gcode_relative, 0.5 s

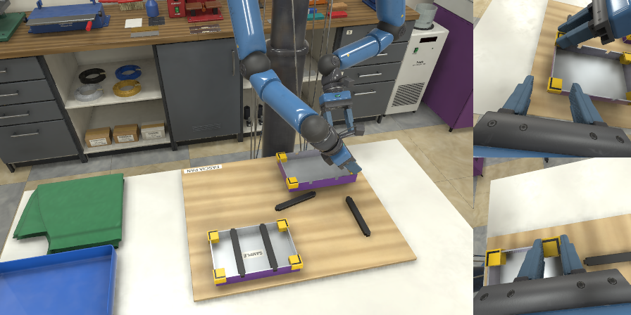R 466 131 100, -10 66 -74, 99 15 0, 29. L 320 125 128, 74 11 -67, 15 -99 0, 60. Base. Camera 1213 -245 840, -74 2 -68, 4 100 -2

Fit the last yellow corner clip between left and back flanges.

T1 G91 G1 X2.4 Y1.3 Z-6.0 A0.0 B0.0 C0.0 S0.0
